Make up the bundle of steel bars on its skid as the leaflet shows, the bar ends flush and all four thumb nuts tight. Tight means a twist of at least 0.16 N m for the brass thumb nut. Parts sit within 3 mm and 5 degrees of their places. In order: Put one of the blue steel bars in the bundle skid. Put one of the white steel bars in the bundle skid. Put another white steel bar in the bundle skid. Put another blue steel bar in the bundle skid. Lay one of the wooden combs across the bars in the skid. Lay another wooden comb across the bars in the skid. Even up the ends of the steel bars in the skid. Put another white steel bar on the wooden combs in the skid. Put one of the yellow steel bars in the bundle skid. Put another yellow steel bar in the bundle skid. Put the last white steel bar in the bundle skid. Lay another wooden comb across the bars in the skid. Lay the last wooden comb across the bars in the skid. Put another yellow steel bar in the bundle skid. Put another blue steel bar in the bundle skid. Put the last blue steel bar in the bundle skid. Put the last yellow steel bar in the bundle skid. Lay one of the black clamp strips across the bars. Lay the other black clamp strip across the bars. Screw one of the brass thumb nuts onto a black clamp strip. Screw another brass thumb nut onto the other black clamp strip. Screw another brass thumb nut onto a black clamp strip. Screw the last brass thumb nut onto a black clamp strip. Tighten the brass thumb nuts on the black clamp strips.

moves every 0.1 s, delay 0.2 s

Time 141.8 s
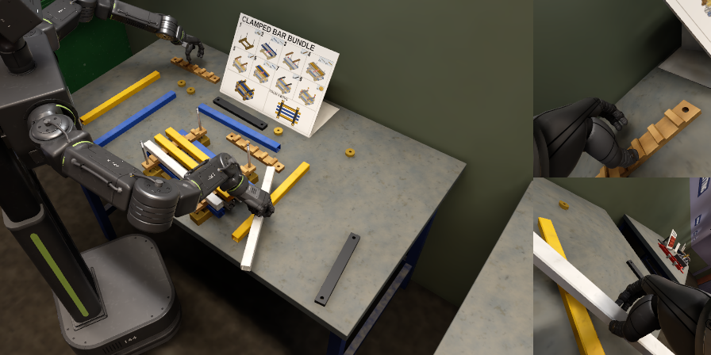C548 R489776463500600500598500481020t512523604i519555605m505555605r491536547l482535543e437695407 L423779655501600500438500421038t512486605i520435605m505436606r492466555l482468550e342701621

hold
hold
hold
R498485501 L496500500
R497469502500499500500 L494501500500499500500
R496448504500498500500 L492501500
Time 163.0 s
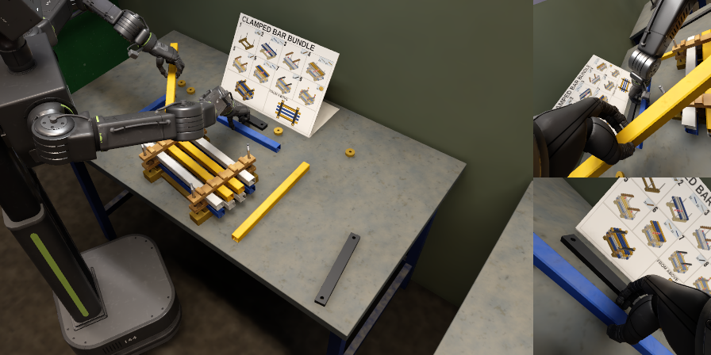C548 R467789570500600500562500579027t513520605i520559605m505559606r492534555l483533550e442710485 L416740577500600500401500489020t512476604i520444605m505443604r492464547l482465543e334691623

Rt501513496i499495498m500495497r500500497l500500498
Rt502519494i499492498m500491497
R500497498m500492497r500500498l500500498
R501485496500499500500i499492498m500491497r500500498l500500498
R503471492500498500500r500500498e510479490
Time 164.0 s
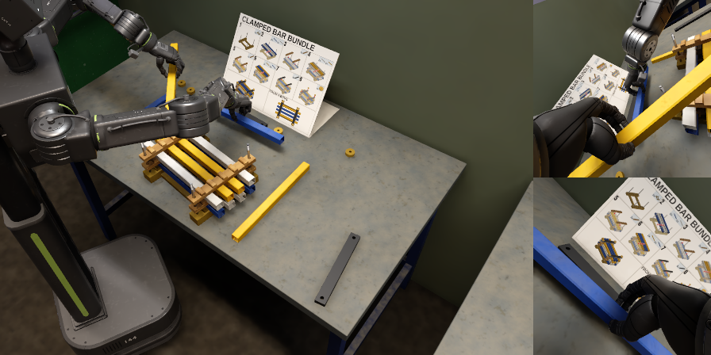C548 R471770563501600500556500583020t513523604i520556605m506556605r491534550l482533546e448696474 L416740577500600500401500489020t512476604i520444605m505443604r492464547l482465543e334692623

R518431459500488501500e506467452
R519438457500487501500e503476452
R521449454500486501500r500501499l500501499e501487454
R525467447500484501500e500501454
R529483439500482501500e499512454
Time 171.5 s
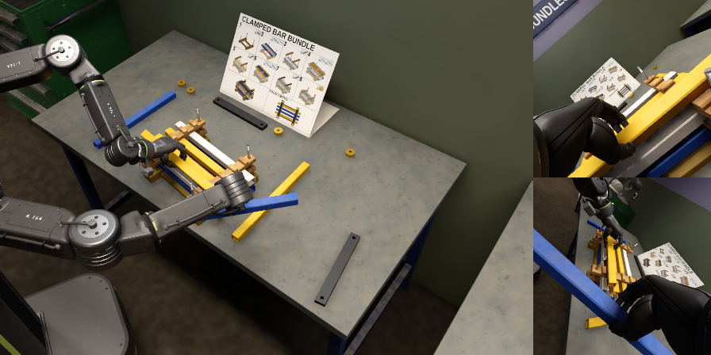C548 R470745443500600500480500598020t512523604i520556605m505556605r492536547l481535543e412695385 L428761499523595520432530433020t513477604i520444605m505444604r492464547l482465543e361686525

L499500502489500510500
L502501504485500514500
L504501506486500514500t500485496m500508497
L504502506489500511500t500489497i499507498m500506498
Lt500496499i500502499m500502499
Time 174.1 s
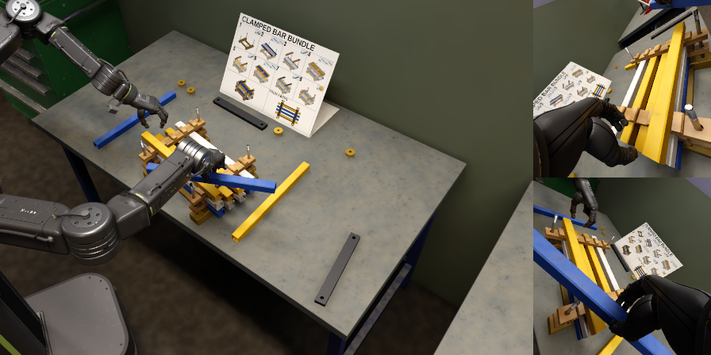C548 R453743476504600502530497595020t513524604i520556605m505556605r492536547l481535543e413685388 L402760542501600500400501496033t512483605i520439605m505438606r492465554l482467550e313686571

R466518555511524495500e506521545 L464528555501529499500e462536507
R470527550512522494500e503536543 L462529556501530499500e467541503
R476528541511518495500e501537539 L462528555500530500500e482528500
R481523531509514496500e499532531 L464526551500528500500e493529498
R488513518506508497500e498522521 L471520541500524499500
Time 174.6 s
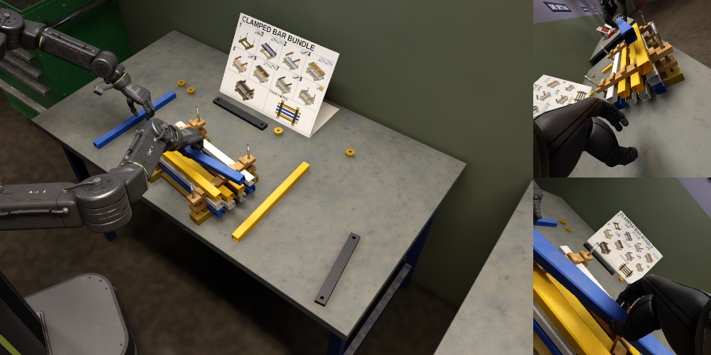C548 R439751501513598512562482576020t513524604i520556605m505556605r492536547l481535543e415692406 L385773567500600500408500540033t512484605i520439605m505438606r492466555l482467550e297699574

R494506507e499511509 L477516530500518499500
R498500500502501499500e499504504 L486508517500511499500
R499499498e500502502 L493504507e507506499
R499498498e500500502 Le504502499
hold
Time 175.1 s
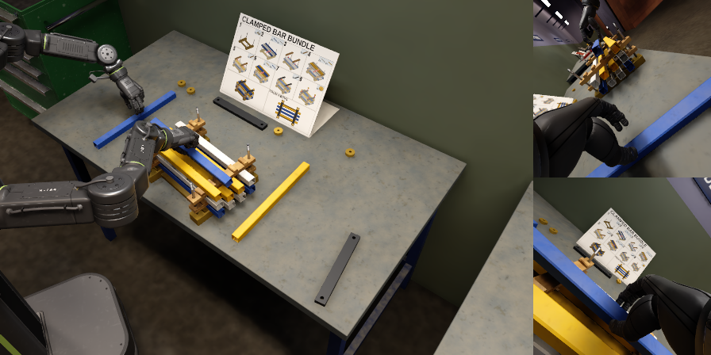C548 R435756508517597517569475568020t513524604i520556605m505556605r492536547l481535543e414697411 L375781583501600499423502564033t512484605i520439605m505438606r492466555l482467550e297706574

hold
hold
hold
hold
R500499497 L499498498501500501500
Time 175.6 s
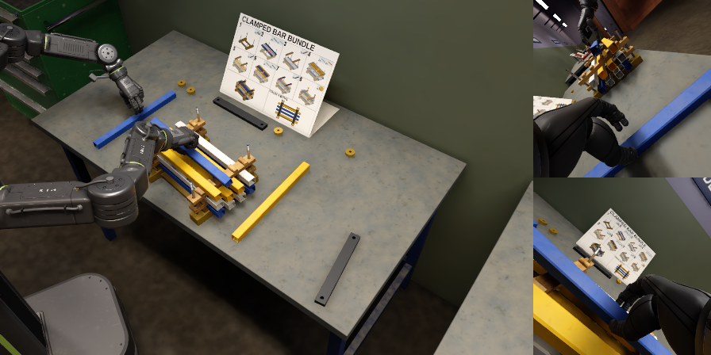C548 R435756508517597518569475568020t513524604i520556605m505556605r492536547l481535543e414698411 L375781583501600499424501565033t512484605i520439605m505438606r492466555l482467550e297706574

hold
hold
R500498498
hold
hold
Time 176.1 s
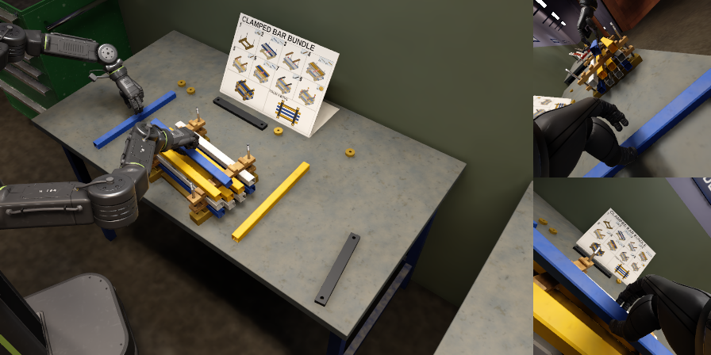C548 R435757508517597518569475568020t513524604i520556605m505556605r492536547l481535543e414698411 L375781583500600500424500565033t512484605i520439605m505438606r492466555l482467550e297706574

R499504497502501496500 L500506498
R498509496505501493500 L501513497500501500500
R498511496 L501518497
R498509497 L500518497
R497505497 L499514498501500499500
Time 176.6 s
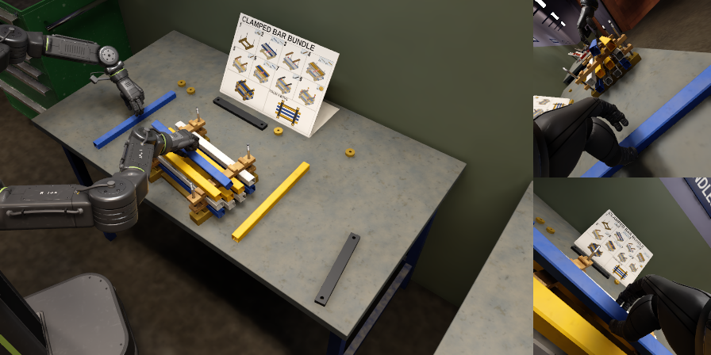C548 R436759507523595521568469567020t513524604i520556605m505556605r492536547l481535543e414702409 L375785583500600499424500565033t512484605i520439605m505438606r492466555l482467550e299708573

R496502496 L499509498t500496500i499502501m500504500
R496500496498500502500 L499504499t500491500i499507501m500509500
R497500496495500505500 L499502499t500494500i500510500m500506500
R500501499489500510500t501515496i499490497 Lt500495500i500507500m500506500
R502502501485500514500e499479523 Lt500496499i500503499m500503499
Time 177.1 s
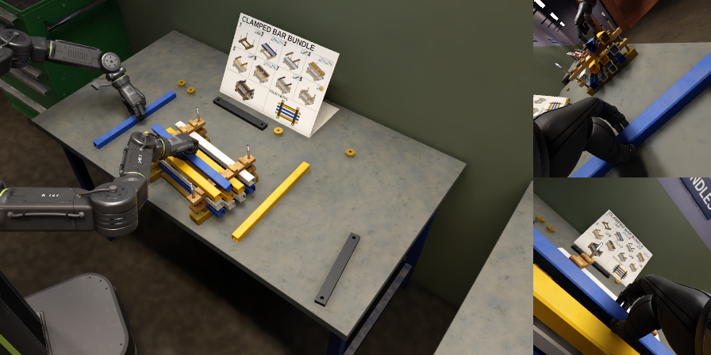C548 R435761507521596519568471567020t513525603i520558605m505558606r492536547l481535543e414702409 L375789583501600500424501565022t512478605i520443606m505443606r492466555l482467550e300711572

R504502504486500514500 Lt501488496i499506497m500506497r500500498l500500499
R505502505490500511500t500511497i499492498m500492497 L499499498t502481494i498509497m499509496l500500498
R503501503494500506500t500504499i500498500m500498500 L502493493t502480493i498510497m499510496r500500497
Rt501501499i500501500m500501500 L505485488l501500498
Rt501500499i500503500m500502500 L509477482500500500500i499510497r500500498l501499498
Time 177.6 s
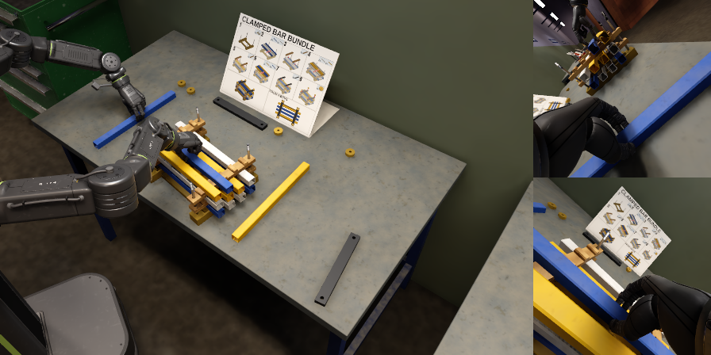C548 R436763508504600502571495570021t512523604i520557605m505557605r492536547l481535543e414696418 L375789582500600500424500565020t512477604i520444605m505444605r492466553l482467548e300710572

R500499499500499500500t501500500i500503500m500503500 L510472478r500500498
R500490497501498500500t501499500i500503500m500504500 L510474478r500500498l500500498
R501480493500495500500t500499500i500503500e502486492 L508480482
R502476487500491500500t500498500i500502500m500503500 L505488488r500500498l500500498
R504478482499486501500t500497500m500501500r500500501l500500501
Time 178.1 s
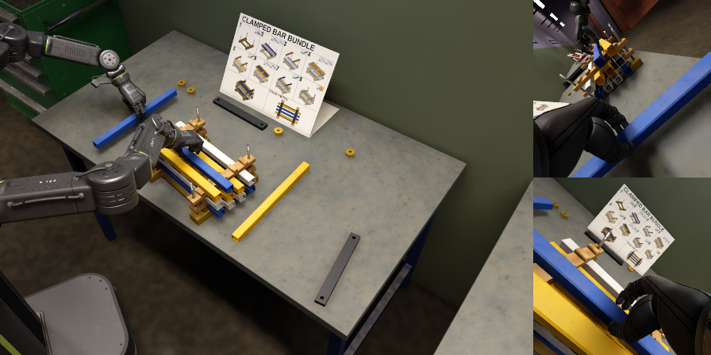C548 R436761508504600502570496571027t513521604i520561605m505561606r492536547l481535543e414695418 L379781575500600500424500565020t513477604i520444605m505444605r492466550l482466546e298706573

R506481475499480501500t500497500r500497503l501498504 L500496497
R508483470499475502500t500497500r500499504l500499503 Lr499499499l500499499
R508483467499473502500r500499503l501498504
R508484466499472502500r500500505l500499503
R508484468499474501500l501499502
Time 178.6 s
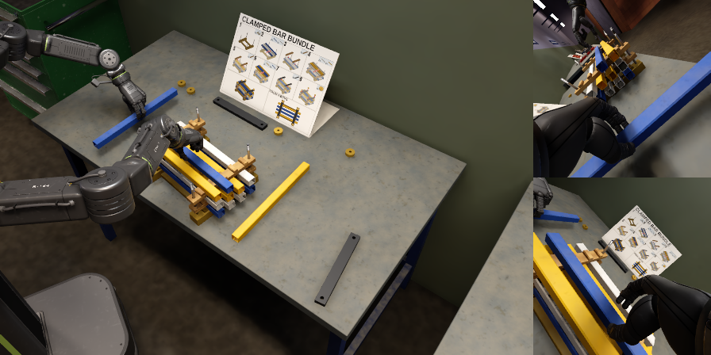C548 R439752497502600500545499589033t513517604i520562605m505563606r492535551l482534547e415688404 L380779573500600500424500565020t512477604i520444605m505444605r492466548l482466544e298704573

R507486471500476501500r500500503l500500501 Lr500499499l500499499
R505488477500480501500l500500501
R504491482500485501500r500500501l500500501
R502495489500491501500
L499498499
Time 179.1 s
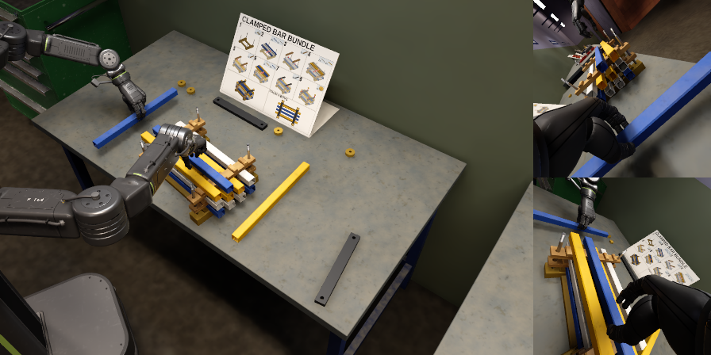C548 R442746486501600500513500599033t513517604i520562605m505563606r492534555l482533549e414690394 L380779573500600500424500565020t512477604i520444605m505444605r492465547l482464543e298704573

hold
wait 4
R498499499
hold
hold
hold
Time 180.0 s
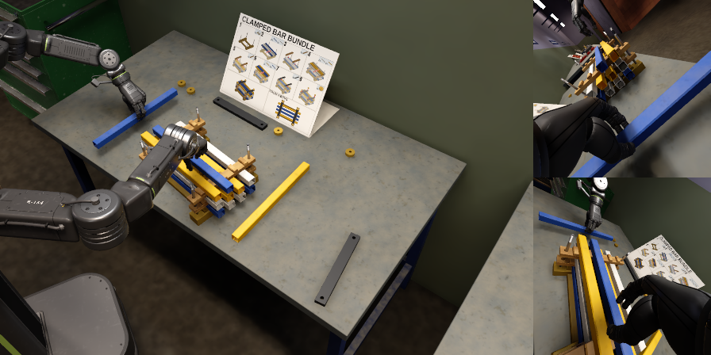C548 R442746485500600500510500600033t513517604i520562605m505563606r492534555l482533550e414690393 L380779573500600500424500565020t512477604i520444605m505444605r492465547l482464543e298704573

hold
B502495504
B506486511
B510475520
B514465527
B518457533
